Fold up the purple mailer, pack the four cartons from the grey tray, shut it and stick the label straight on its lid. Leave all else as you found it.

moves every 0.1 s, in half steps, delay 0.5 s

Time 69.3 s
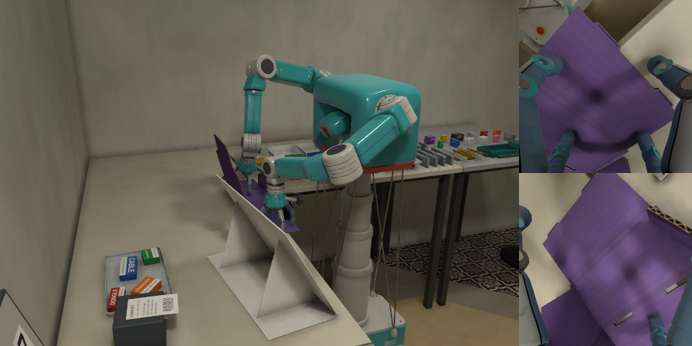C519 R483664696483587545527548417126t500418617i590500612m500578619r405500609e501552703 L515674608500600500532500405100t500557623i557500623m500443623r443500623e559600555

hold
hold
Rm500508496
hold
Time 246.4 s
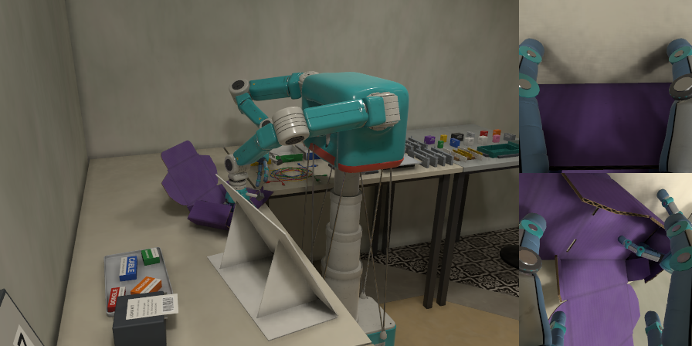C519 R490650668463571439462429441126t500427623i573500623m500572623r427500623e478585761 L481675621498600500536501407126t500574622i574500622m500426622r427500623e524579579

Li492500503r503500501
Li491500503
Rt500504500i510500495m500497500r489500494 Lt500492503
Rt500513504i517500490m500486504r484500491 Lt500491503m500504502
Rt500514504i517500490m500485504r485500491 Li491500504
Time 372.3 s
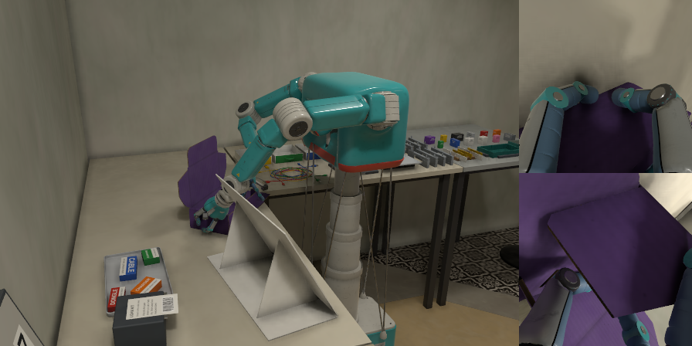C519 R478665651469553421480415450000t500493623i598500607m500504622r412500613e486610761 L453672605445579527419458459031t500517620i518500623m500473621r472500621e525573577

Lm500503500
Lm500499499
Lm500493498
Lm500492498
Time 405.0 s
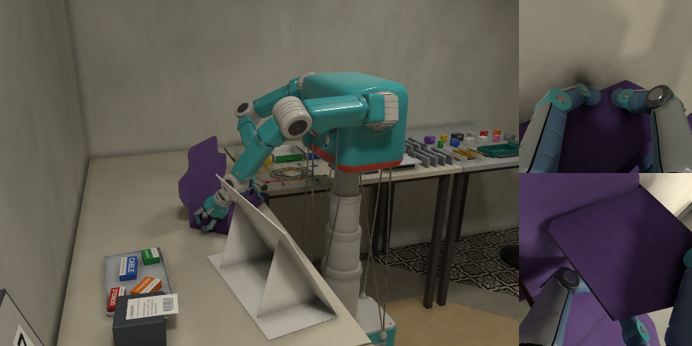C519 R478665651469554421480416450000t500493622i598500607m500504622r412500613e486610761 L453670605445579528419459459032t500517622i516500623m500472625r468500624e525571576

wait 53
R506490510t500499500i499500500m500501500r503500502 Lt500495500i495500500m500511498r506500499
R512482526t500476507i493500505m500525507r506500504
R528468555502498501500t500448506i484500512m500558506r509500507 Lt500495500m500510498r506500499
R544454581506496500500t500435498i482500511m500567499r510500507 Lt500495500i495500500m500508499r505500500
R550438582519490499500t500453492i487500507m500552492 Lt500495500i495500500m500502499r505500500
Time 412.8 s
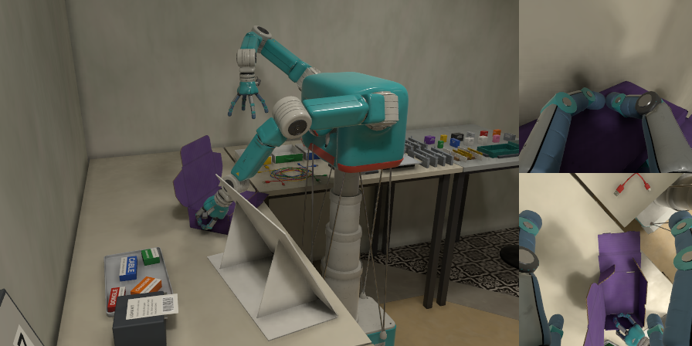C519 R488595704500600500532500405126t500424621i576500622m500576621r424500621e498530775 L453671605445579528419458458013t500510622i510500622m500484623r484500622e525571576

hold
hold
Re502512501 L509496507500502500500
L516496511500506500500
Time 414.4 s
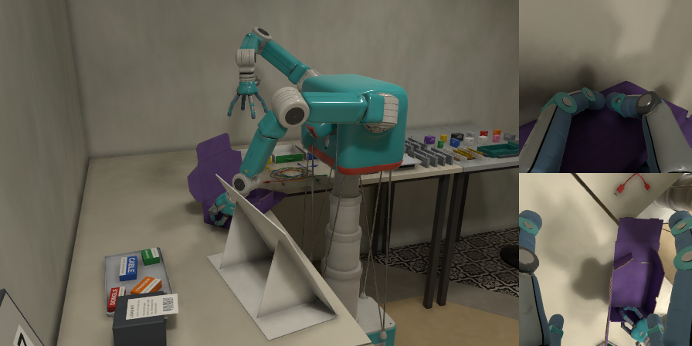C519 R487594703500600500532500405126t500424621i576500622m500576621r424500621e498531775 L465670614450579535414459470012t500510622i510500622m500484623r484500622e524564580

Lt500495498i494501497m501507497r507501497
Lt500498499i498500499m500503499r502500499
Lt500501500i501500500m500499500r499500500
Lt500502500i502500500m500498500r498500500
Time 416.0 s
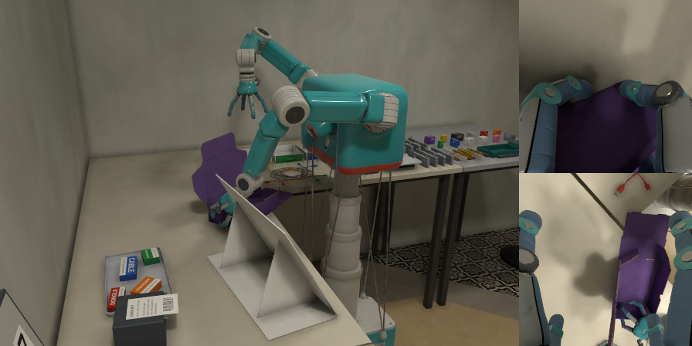C519 R487594703500600500532500405126t500424621i576500622m500576621r424500621e498531775 L467670615451579536413459472047t500527623i526500623m500467622r471500623e524564580

Lm500503501
Lt500493500i492500500m500509500r509500499
Li491500501m500508502r509500500
Li490500500m500508502
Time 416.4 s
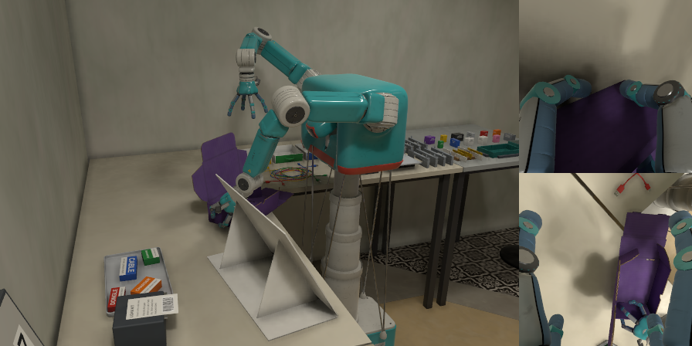C519 R487594703500600500532500405126t500424621i576500622m500576621r424500621e498531775 L467670615451579536413459472048t500527623i527500623m500466622r473500623e524564580

Lm500508501r509500499
Li496500499m500509500r511500498
Lm500511499r512500497
Li497500500
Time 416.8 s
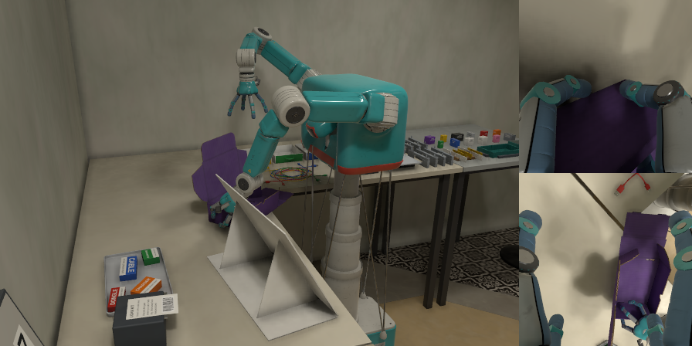C519 R487594703500600500532500405126t500424621i576500622m500576621r424500621e498531775 L467670615451579536413459472041t500524623i524500623m500469623r476500623e524564580

Li495500499r506500497
Li494500498r501500497
Li493500498r494500499
hold
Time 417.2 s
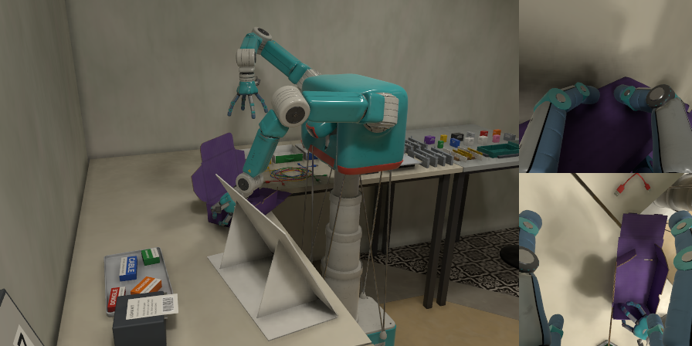C519 R487594703500600500532500405126t500424621i576500622m500576621r424500621e498531775 L467670616451579536413459472029t500520623i517500623m500478625r483500624e524564580

Li500500499r496500502
hold
Li502500498
L501498502499500502500
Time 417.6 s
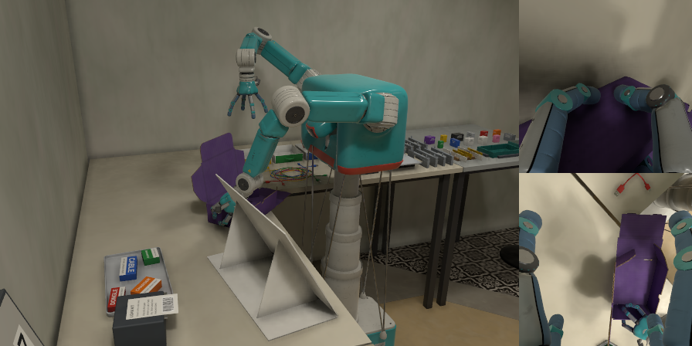C519 R487594703500600500532500405126t500424621i576500622m500576621r424500621e498531775 L467670615451579536413459472023t500520623i515500623m500484625r486500622e524564580

L501500502499498504500i499500500
L503502503498496506500i498500501
L503502503496496505500e492502521
L502506501i497500501
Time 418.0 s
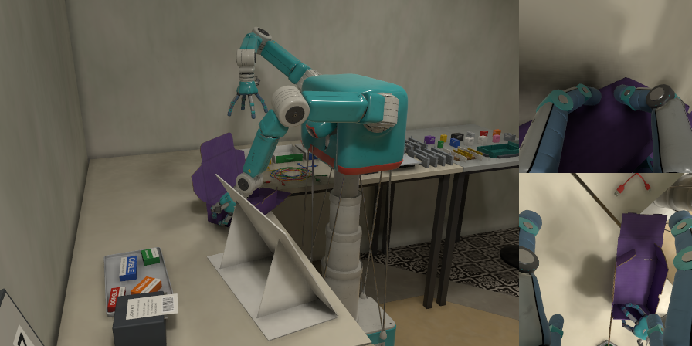C519 R487594703500600500532500405126t500424621i576500622m500576621r424500621e498531775 L467670615451579536413459472023t500520623i515500623m500484625r481500623e524564581

R502498501 L502512501499498502500i498500500
L502514501501498502500i499500500
L503518503i501500500
L503522503
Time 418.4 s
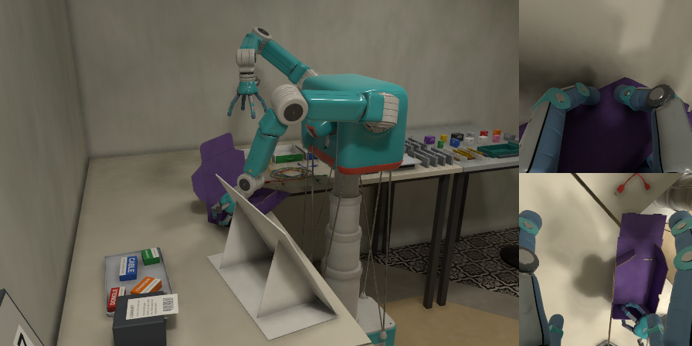C519 R487594703500600500532500405126t500424621i576500622m500576621r424500621e498531775 L467671616448578535415456471023t500520623i516500623m500484625r481500624e523563584

L503526503503500503500
L501530502
L501534502505498505500
hold
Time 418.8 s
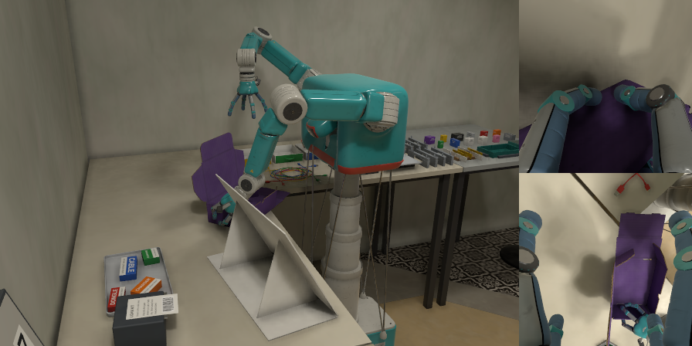C519 R488594704500600500532500405126t500424621i576500622m500576621r424500621e498531775 L467671616447578533415455471023t500520623i514500623m500484625r481500624e523564585

hold
hold
hold
hold
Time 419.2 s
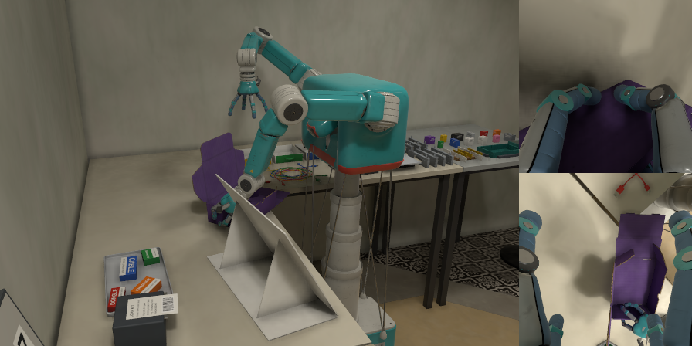C519 R488594704500600500532500405126t500424621i576500622m500576621r424500621e498531775 L467671616448579533415456471022t500520623i515500624m500484625r481500624e522564585

Lm500494500r496500499
Lm500491500
Lm500490500r496500500
Lm500489501
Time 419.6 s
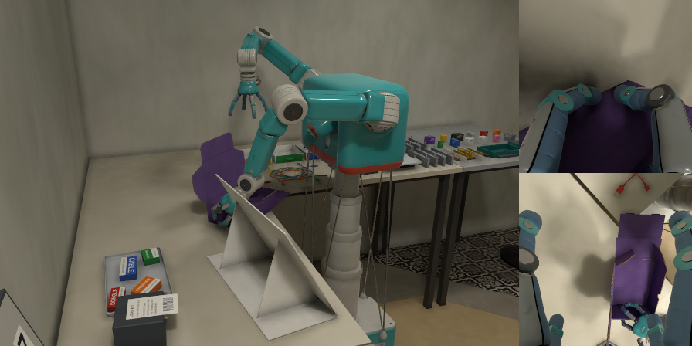C519 R488594704500600500532500405126t500424621i576500622m500576621r424500621e498531775 L467672616448579532415456471022t500520623i515500624m500484625r481500624e522564585

Lm500490502
Lm500493503
Lm500499503
Lm500505502
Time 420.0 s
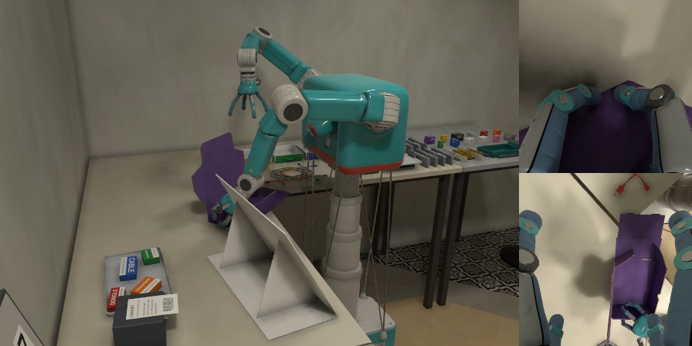C519 R488594704500600500532500405126t500424621i576500622m500576621r424500621e498531775 L467672616448579532415456471025t500520623i515500624m500482624r479500623e522564585

Lm500508501
Lm500506501
L501532502m500502501
Lm500498501
Lm500494501r506500500
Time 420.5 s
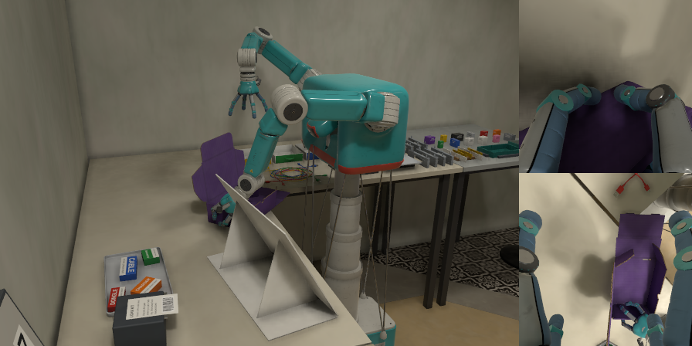C519 R488594704500600500532500405126t500424621i576500622m500576621r424500621e498531775 L467672615448579532415456471027t500520623i515500624m500480623r477500623e522564585

Lm500489501
Lm500490500
Lm500489500
Lm500487502
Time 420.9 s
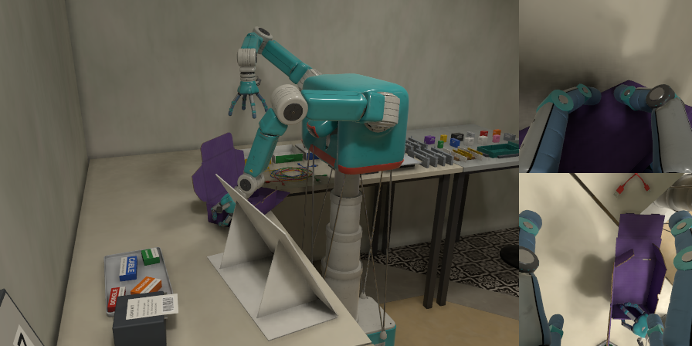C519 R488594704500600500532500405126t500424621i576500622m500576621r424500621e498531775 L467672616449579533415456471022t500520623i515500624m500485625r477500623e522564585

Lm500486504
Lm500491504
Lm500496503
Lm500499503
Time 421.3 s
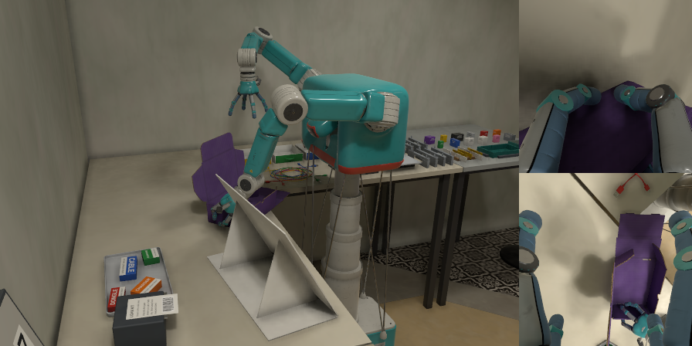C519 R488594704500600500532500405126t500424621i576500622m500576621r424500621e498531775 L467672615448579532415456471025t500520623i515500624m500482624r482500623e522564585

Lm500501502
Lm500501502
Lm500498503
Lm500495503
Lm500491503
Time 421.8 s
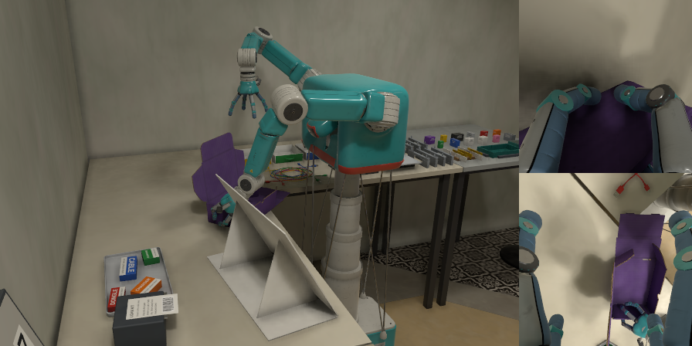C519 R488594704500600500532500405126t500424621i576500622m500576621r424500621e498531775 L467672616448579533415456471026t500520623i515500624m500481624r483500623e522564585

Lm500487503
L501534502m500485503
L503536503504500509500m500486502
L503538503m500486502
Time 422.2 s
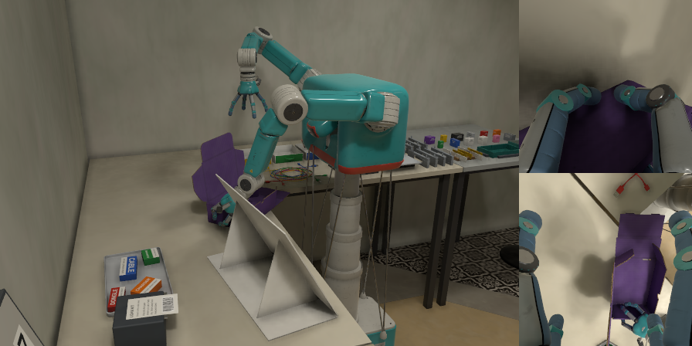C519 R488594704500600500532500405126t500424621i576500622m500576621r424500621e498531775 L467672616448579533415456471023t500520623i515500624m500484625r483500623e522564585

L503542503504498507500m500485502
L505544504m500483503e496544499
L505544505m500483504e497546495
L505546505m500486504r501500500e496544499
R494500498 L496502499500500500500m500489504
Lm500491504
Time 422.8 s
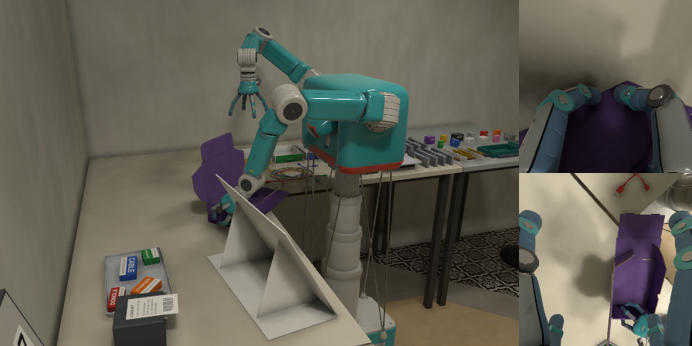C519 R488594704500600500532500405126t500424621i576500622m500576621r424500621e498531775 L466671616447579532416455471025t500520623i515500624m500481624r483500623e522564586

Lm500493503
Lm500496503r502500499
Lr503500498
L502504501m500497502
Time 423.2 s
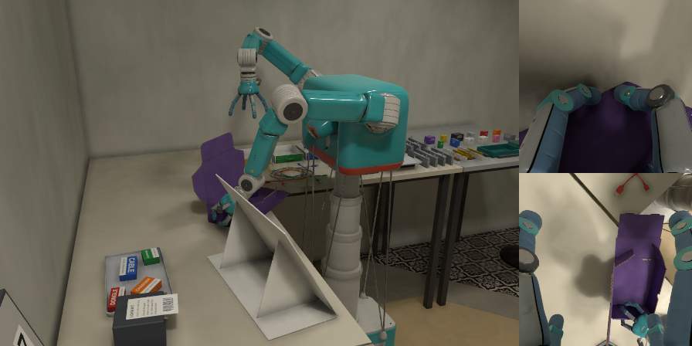C519 R488594704500600500532500405126t500424621i576500622m500576621r424500621e498531775 L467671615448580531415456472026t500520623i515500624m500481624r483500623e522563586

L502502499r503500498
L502498499
L502496499r502500499
L500494500m500497499r501500500
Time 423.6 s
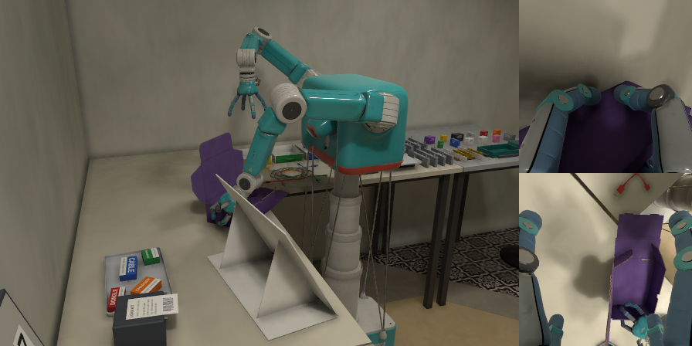C519 R488594704500600500532500405126t500424621i576500622m500576621r424500621e498531775 L466671615448579531415455472027t500520623i515500624m500479626r483500624e522563586

hold
Lm500502499r499500501
Lr498500502
Lm500502500r497500502
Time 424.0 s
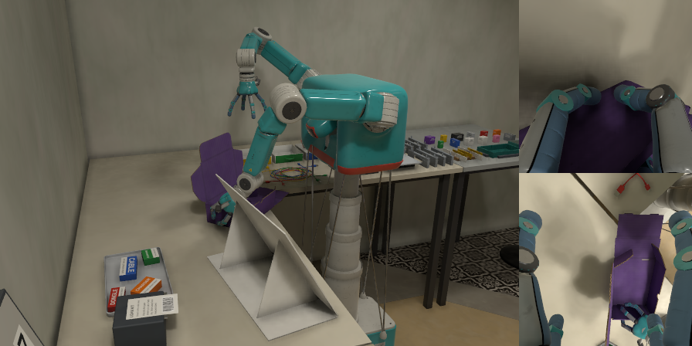C519 R487594703500600500532500405126t500424621i576500622m500576621r424500621e498531775 L466671615448579532415455471027t500520623i515500624m500479627r484500622e522562586

Lr499500500
Lm500499498r501500499
Lm500492499r491500499
Lm500492498
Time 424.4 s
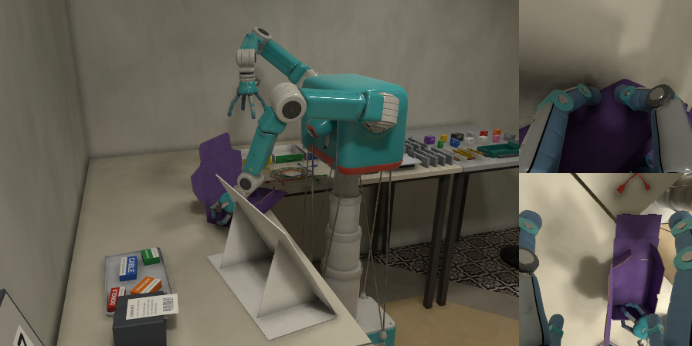C519 R487594703500600500532500405126t500424621i576500622m500576621r424500621e498531775 L466670615447579532416455471029t500520623i515500624m500478626r484500623e522562586

Lm500492499r490500500
hold
hold
hold
hold
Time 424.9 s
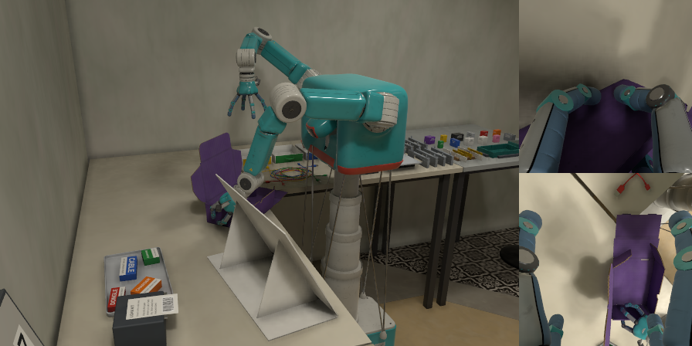C519 R487595703500600500532500405126t500424621i576500622m500576621r424500621e498531775 L466670615447579532416455471030t500520623i515500624m500477625r479500623e522562586

hold
hold
hold
Lt500510501i514500500r499500500
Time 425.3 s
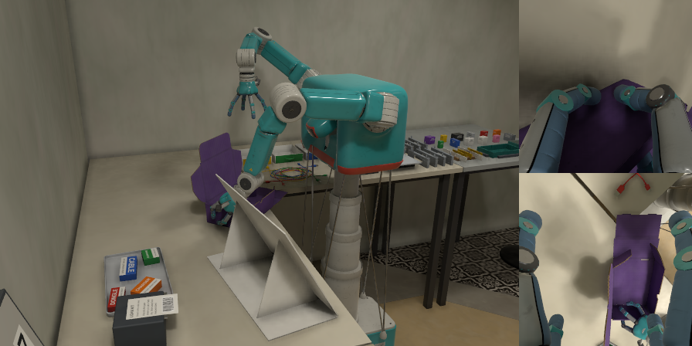C519 R487595703500600500532500405126t500424621i576500622m500576621r424500621e498531775 L466670615447579532416455471036t500520623i515500624m500471624r472500623e522562586

Lt500514501i519500500m500495500r494500500
Lt500513500
hold
Lm500495500
Lm500495500
L502496501m500495500
L502490501m500495500
L504482499499498496500
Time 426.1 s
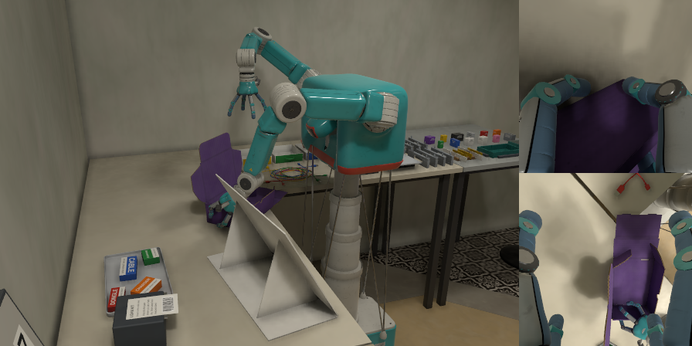C519 R487595703500600500532500405126t500424621i576500622m500576621r424500621e498531775 L466670615447579532416454471051t500533624i531500624m500469623r467500623e522562586

L506474500497494489500m500499501
L508470500494492484500m500501501
L509470498492492483500m500502500
L511466499492492483500
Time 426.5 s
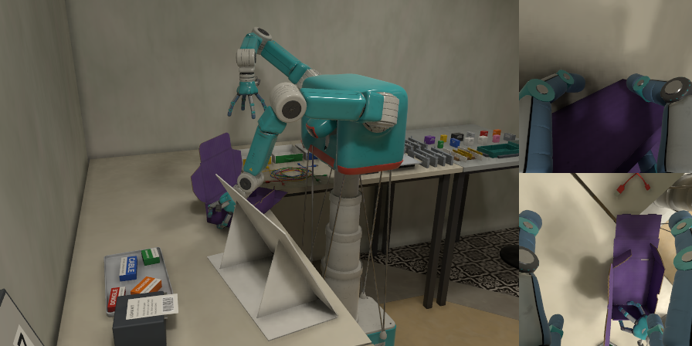C519 R487595703500600500532500405126t500424621i576500622m500576621r424500621e498531775 L466670615447579532416455471055t500535623i534500624m500467623r466500623e522562586

L511454497491496481500
L514446495491500479500
L514444494489500480500
L510456494490500485500e514476485
